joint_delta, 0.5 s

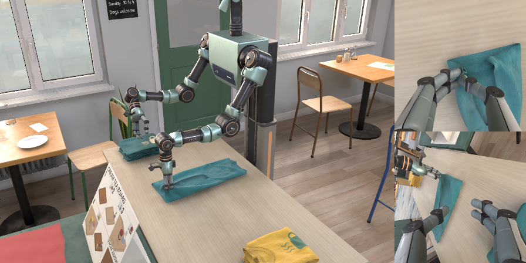R joints 26 4 77 51 -99 71, 558 -100 196, 1 73 -69, 47 -61 -63, 40, tips 0 -29 146, 12 28 147, -12 28 147. L joints 26 1 68 1 -94 77, 555 246 70, 0 0 -100, -21 -98 0, 0, tips 0 4 142, 12 -7 145, -12 -6 145. Torso joints 821. Base. Camera 997 1612 1035, -36 -82 -43, -91 42 -4

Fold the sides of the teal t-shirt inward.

R500500500500500500501t500500500i500500500m500500500 L515469438472551574500t500485492i500514494m500513494
